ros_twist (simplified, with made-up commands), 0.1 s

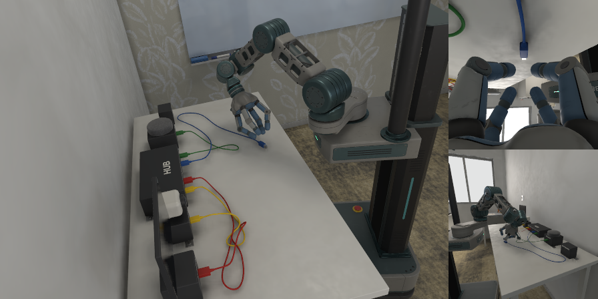R 375 24 69, -44 57 -70, -86 -5 51, 40, tips 0 -29 157, 29 0 157, 0 29 158, -29 0 157. Base. Camera 343 1134 778, 13 -81 -57, -99 -6 -13

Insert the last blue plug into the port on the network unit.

twist: {linear: {x: -0.002, y: -0.010, z: -0.019}, angular: {x: 0.00, y: 0.00, z: 0.00}}
gripper: {position: 0.028}
thumb: {thumb_x: 0.000, thumb_y: 0.091, thumb_z: 0.000}
index: {index_x: -0.090, index_y: 0.000, index_z: 0.002}
middle: {middle_x: 0.000, middle_y: -0.095, middle_z: 0.001}
ring: {ring_x: 0.091, ring_y: 0.000, ring_z: 0.000}
cmd_vel: {linear: {x: 0.000, y: 0.000}, angular: {z: 0.00}}
